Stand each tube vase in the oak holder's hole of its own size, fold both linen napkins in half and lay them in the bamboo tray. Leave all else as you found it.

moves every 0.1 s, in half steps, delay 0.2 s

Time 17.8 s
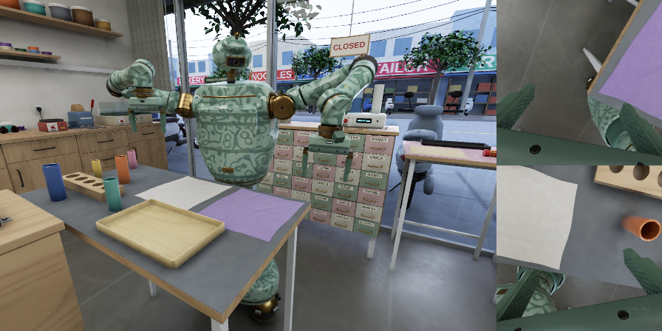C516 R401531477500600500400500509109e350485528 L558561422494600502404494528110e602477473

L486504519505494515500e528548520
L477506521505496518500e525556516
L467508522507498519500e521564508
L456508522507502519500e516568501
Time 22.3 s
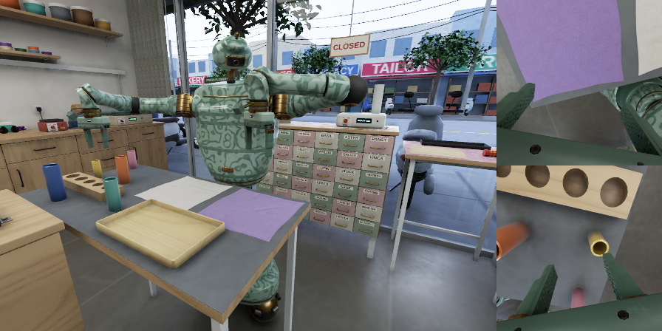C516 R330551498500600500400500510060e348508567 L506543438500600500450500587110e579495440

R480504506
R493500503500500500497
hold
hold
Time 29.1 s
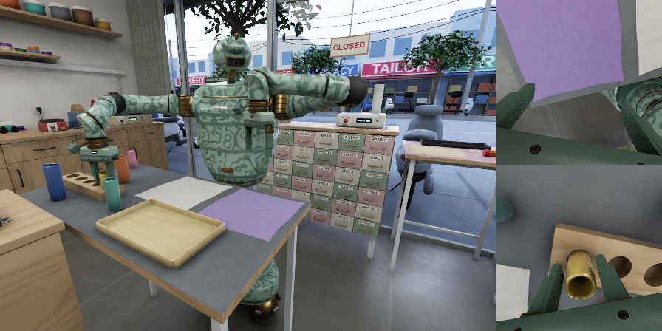C516 R369571446500600501400500510042e350504515 L506543438500600500450500587110e579495440

R498442506
R498422515499500502503
R492422542
R485438573500500500500
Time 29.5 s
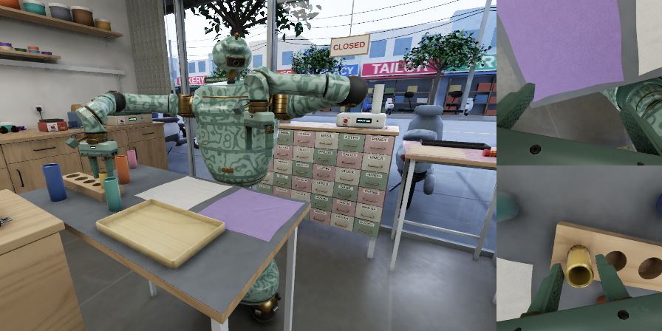C516 R369563447500600500400500510042e350499518 L506543437500600500450500587110e579495440

R479464598
R475486607501500498504
R476498613
R476500613503500499503
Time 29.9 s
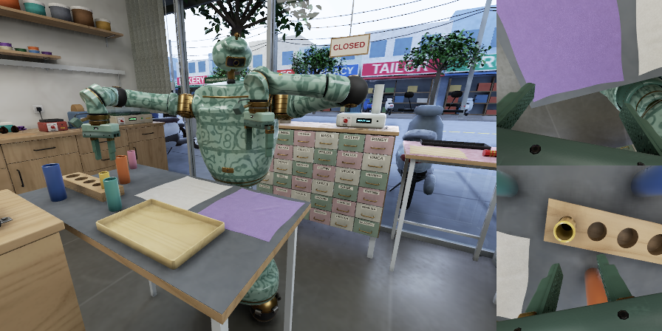C516 R365552463499600499400499509049e346498536 L506543438500600500450500587110e579495440

R476500613
R476500613
R475502614
R476500613501500498505
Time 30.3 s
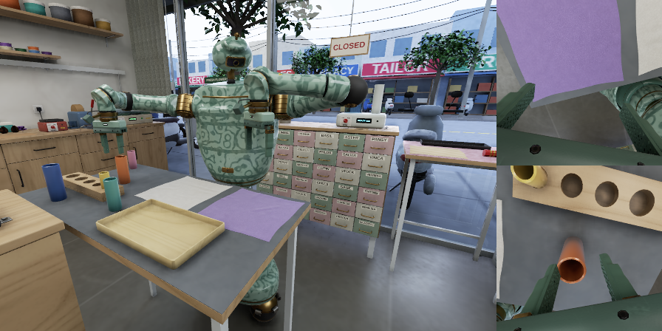C516 R360552486500600499400500509052e346506559 L506543438500600500450500586110e579495440

R476500613
R476500613e551552599
R476502613e558536596
R476504610503500499505e565518595
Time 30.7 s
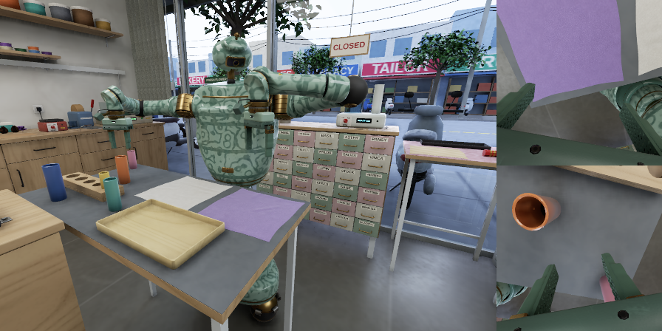C516 R355552509500600499400500509057e354516582 L506543438500600500450500587110e579495440

R476508605e569498589 Le500498500
R480512592e566494575
R488522561e545498545
R493524526
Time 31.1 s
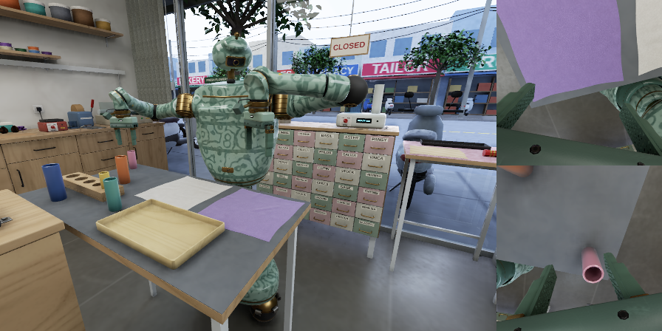C516 R350553530500600499400500509062e368518600 L506543438500600500450500586110e579495440

R497518508
hold
hold
hold
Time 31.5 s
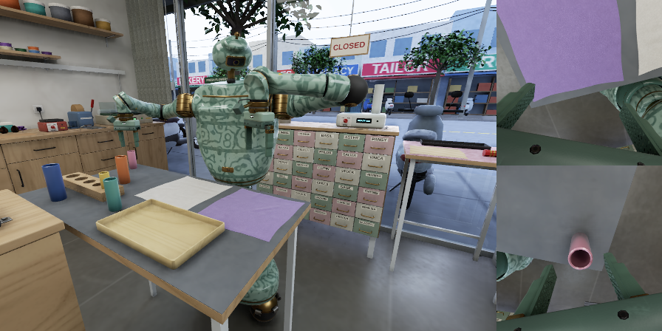C516 R349557536500600500400500509062e372519603 L506543438500600500450500586110e579495440

R500512500
R500528500
R499546502e510532499
R499558502e513540501
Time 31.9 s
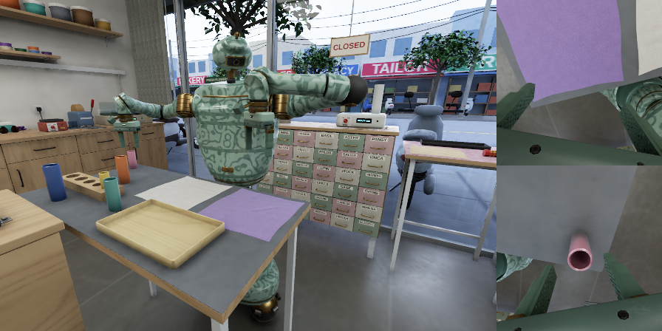C516 R349560536500600500400500509062e372521603 L506543438500600500450500587110e579495440

R500552500e512536500
R500536500
R500518500
hold
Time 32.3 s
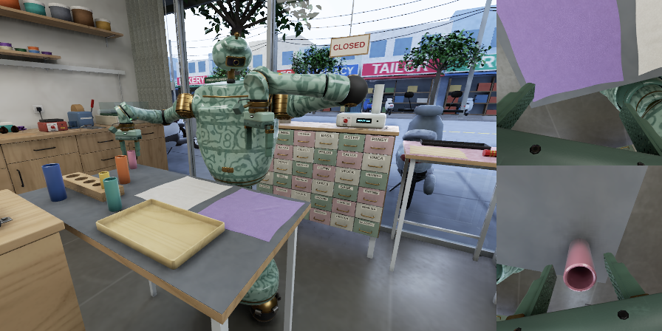C516 R348570536500600500400500509062e374527603 L506543438500600500450500587110e579495440

hold
R500500500500500500460
R500500500500500500460
R500498500500500500460
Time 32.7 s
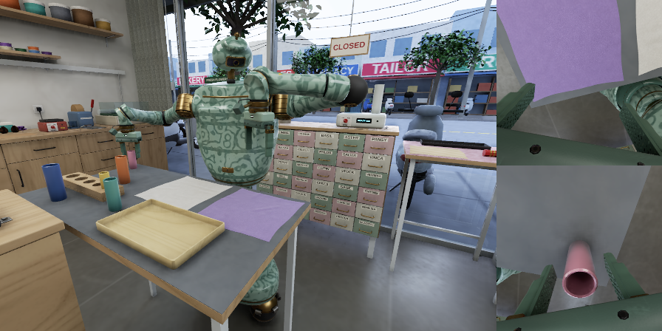C516 R348571536500600500400500509057e374528603 L506543438500600500450500586110e579495440

R502498501500500500466
R500496500
R499486502
R499470502
R502442501e488468500
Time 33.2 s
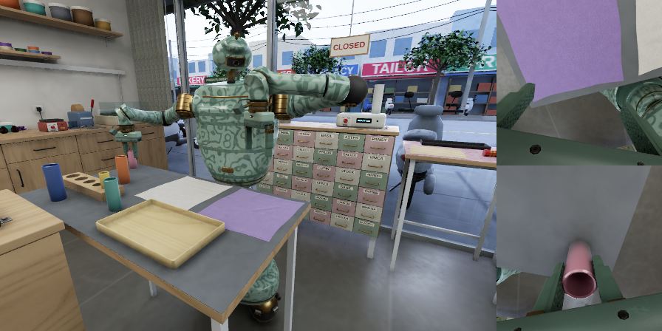C516 R348571536500600500400500509033e374527603 L506543438500600500450500586110e579495440

R500418500e483454497 Le500498500
R500400500e482436495
R500392496e479418492
R504398472e469412478
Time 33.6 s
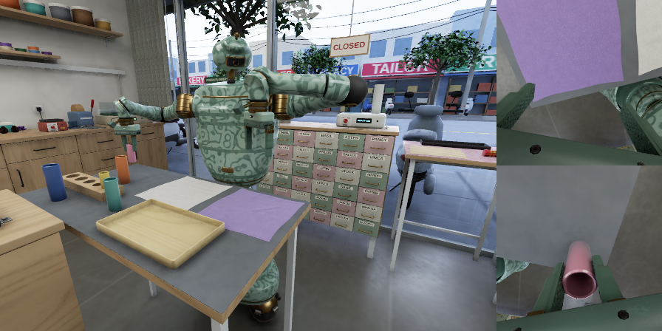C516 R348557536500600500400500509033e371518603 L506543438500600500450500586110e579495440

R505414444e455420455
R508448413500500500500e439448428
R508476394e430480409
R509494388
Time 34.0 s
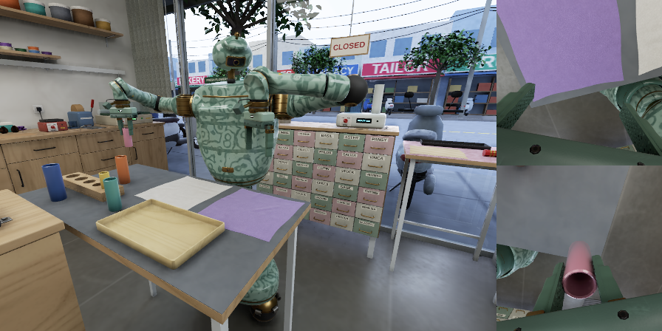C516 R349538528500600500400500509033e362502594 L506543438500600500450500586110e579495440

R510498386
R512500387499502502500
R510500386
R510500386
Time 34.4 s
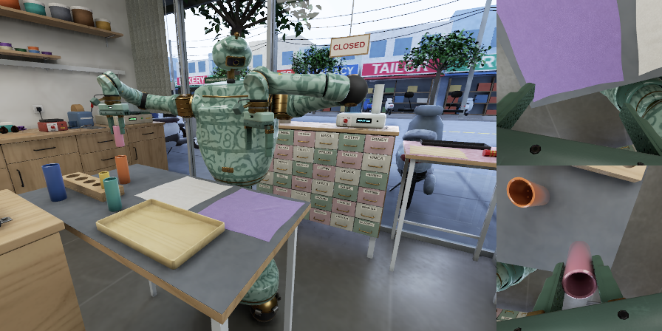C516 R351537505500600501400500509033e349504571 L506543438500600500450500587110e579495440

R510498386e479522376
R510498386e490508385
R510498386e500494387
R511504389e507488398
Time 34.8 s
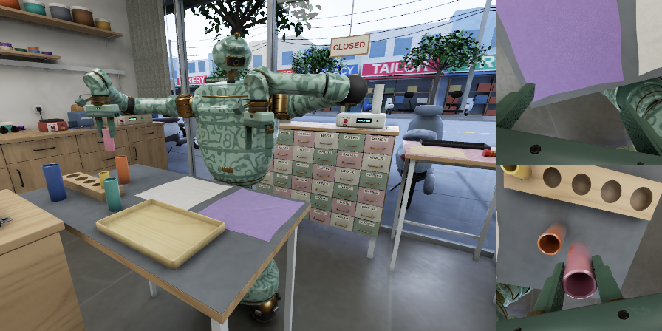C516 R354537479501600501400500510033e344508546 L506543438500600500450500587110e579495440

R509512395
R506534416
R505556439
R503570469
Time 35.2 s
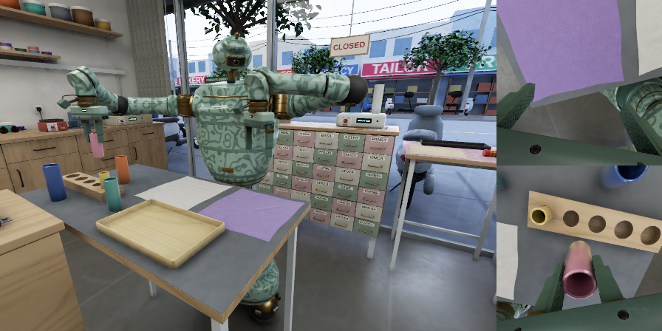C516 R356539460501600501400500510033e347508526 L506543438500600500450500586110e579495440

R500572488
R498558499
R499538502499498502500
R500518500
